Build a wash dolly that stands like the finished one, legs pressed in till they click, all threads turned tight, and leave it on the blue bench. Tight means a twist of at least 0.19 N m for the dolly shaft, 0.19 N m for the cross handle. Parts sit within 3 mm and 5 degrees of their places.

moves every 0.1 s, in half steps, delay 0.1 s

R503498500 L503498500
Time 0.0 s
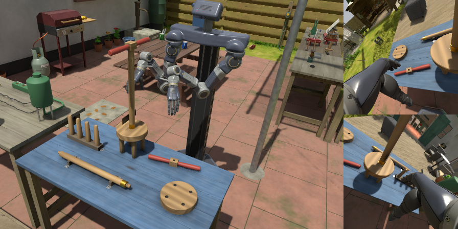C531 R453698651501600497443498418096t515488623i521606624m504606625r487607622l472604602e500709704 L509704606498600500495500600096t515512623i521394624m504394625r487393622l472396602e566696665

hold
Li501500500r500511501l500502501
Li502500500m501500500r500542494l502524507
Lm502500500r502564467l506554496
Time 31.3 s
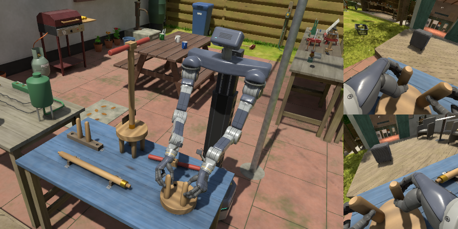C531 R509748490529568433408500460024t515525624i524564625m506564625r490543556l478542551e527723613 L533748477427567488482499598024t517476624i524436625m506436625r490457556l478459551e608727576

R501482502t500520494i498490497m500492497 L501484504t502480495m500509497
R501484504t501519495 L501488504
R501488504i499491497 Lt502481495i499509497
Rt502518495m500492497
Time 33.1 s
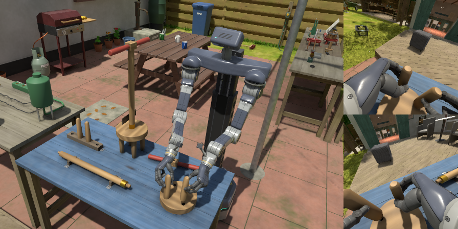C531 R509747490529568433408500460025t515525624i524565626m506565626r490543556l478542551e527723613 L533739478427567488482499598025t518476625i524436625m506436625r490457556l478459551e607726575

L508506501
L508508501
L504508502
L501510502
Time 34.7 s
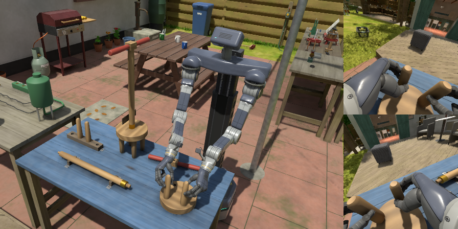C531 R509747490529568433408500460025t515525624i524565626m506565626r490543556l478542551e527723613 L533747477429569486483502598024t519475624i523436625m506437625r490457557l478459551e608727576

L501520504
Rt503516496i498489497m500491497 L504528505
L504534505503500498500
L502536506
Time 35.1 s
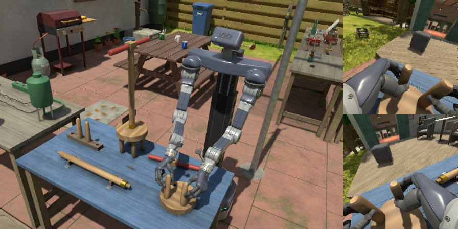C531 R509747490529568433408500460025t515526624i523565626m506566626r490543556l478542551e527723613 L533748477428568485482504598023t521475624i524436626m505437624r490457556l478459551e608727576

L502536506t498466486m501516493
hold
hold
L499520506
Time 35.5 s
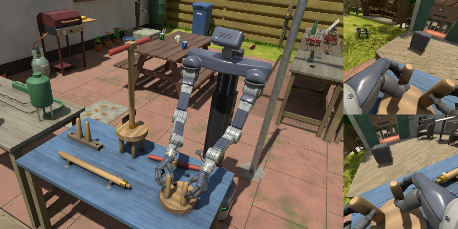C531 R509747490529568433408500460025t516526624i523566626m506566626r490543556l478542551e527723613 L533749477428568485482504598024t524476624i524437626m507438624r490457556l478459551e608727577

L499510506
L498510504
hold
hold
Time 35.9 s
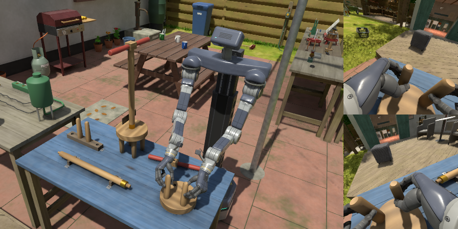C531 R509747490529568433408500460025t515526624i523565626m506566626r490543556l478542551e527723613 L533749477429569485482503598024t523476624i524436626m507437624r490457556l478459551e608727576

L498498504t496469490i498516495m498513495
L498488504t496473492i498514495m499512496
L500484503t496475493i498513496m499511496
L500482503t497477493i498512496m500510496
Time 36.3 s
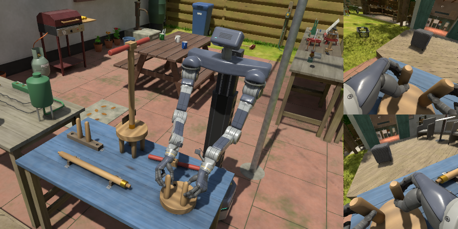C531 R509748490529568433408500460025t515525624i523565626m506565626r490543556l478542551e527723613 L533748478430570486482501598024t521476625i524436626m506437625r490457556l478459551e608727576

L500480503t498478494i499511496
L500480503t499479494m500509496
Lt500480495i499510497m500509497
Lm500508497
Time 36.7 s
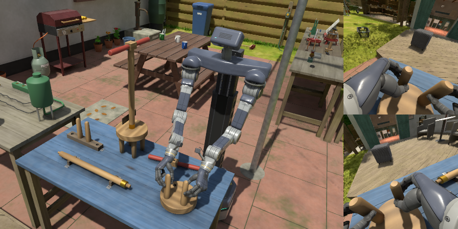C531 R509747490529568433408500460025t515525624i523565626m506565626r490543556l478542551e527723613 L533747478430570486482501598024t519477625i524437625m506437624r490457556l478459551e607727576

Li498509497
Lt502480494
hold
L501498502
L501504502t503480495
L502506503
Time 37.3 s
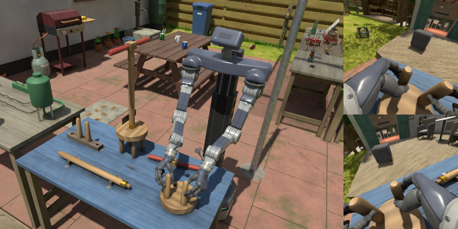C531 R509747490529568432408500460025t516525624i523565626m506565626r490543556l478542551e527723613 L533747477429569486482502598025t519477625i523437626m506437625r490457556l478459551e607727576

L502504506
Lt504481495
hold
hold
R500500503t500508498i500495498m500496498 L501502504t502490498i499505499m500504499
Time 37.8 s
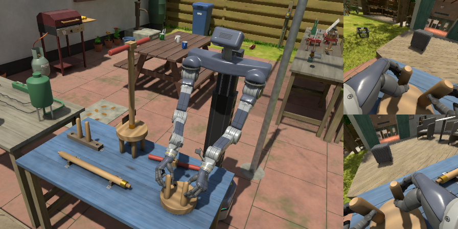C531 R509747490529568433408500460025t516525624i523565626m506565626r490543556l478542551e527723613 L533748477429569486482502598025t520476625i523436626m506437625r490457556l478459551e608727576

R500502503t499500500i500499500m500499500 Lt499500500i499500500m500501500
R501498504t500499500i500502500m500502500 Lt500502500i500499500m500499500
R499494508t500498500i499503500m500503500 L504494505t500503500i500497500m500497500
R494482518t500497500i499504500m500504500 L516484508t500504500i500497500m500496500
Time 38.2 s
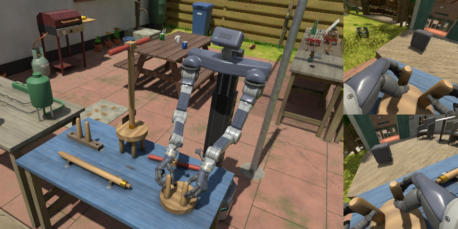C531 R509747490529568433408500460029t515523624i523567626m506567626r490543556l478542551e527723613 L533748478429569486482502598028t520478625i523434626m506435625r490457556l478459551e608727576

R489470529t500493500i500510500m500509500r500499502l500499501 L529476511t499506500i500490500m500491500r500501502l500501501
R487464538t500485500i500516499m500516499r500498504l500500503 L536470510t497513500i500482499m500484500r500503503l500502505
R487464546497502500500t500485500i501517499m500517499r500499503l500499503 L540466512t497514499i500481499m500482500r500502506
R495472562494504499500t500490500r500499506l501498506 L549470527498502501500t497510499i500488499r500501504
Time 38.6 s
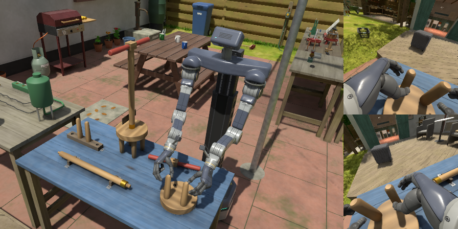C531 R507741497529568432408500461051t515513625i523580626m507579626r490541559l478541553e526726617 L539742479429569486482502598051t518487625i523420626m506422625r490459558l478460554e610729578

R506484582494504499500 L559474545498502504500
R510490597494504499500r500499505l500500503 L564482562t498501500r500499504l501500502
R515494603493506498500r500500502l500500502 L563490573500500503500
R518500603493506498500r500500502 L562498579499500506500
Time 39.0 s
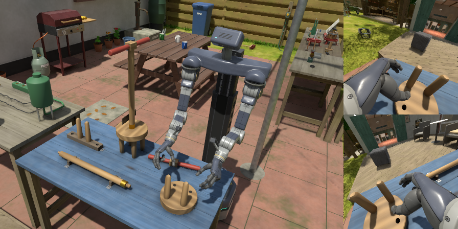C531 R508738515527565428407499464066t515506625i524587625m507588625r490540565l478540558e530734632 L552737490428567486483503598066t516494624i523412625m506413625r490459563l478461557e617734586

R518502603494504499500 L560500580r500500502l500500502
R518502603496502498500 L557502582500500503500
R516502602496502498500 L556502584501498504500r500501501l500500502
R516500602497504500500 L556502584501498504500
